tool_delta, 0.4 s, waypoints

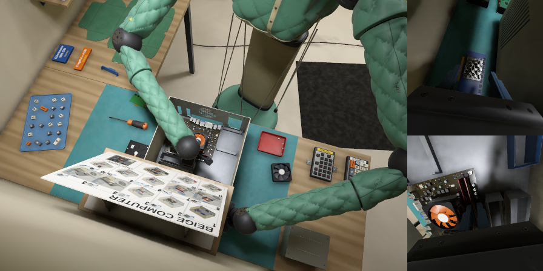R -55 1088 326, 5 99 15, -30 16 -94, 11. L 0 1054 84, -64 74 20, 29 0 96, 65. Base. Camera 1138, -1 93 36, 100 1 0

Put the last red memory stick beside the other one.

R500498498500500500506 L500500500 B500500500
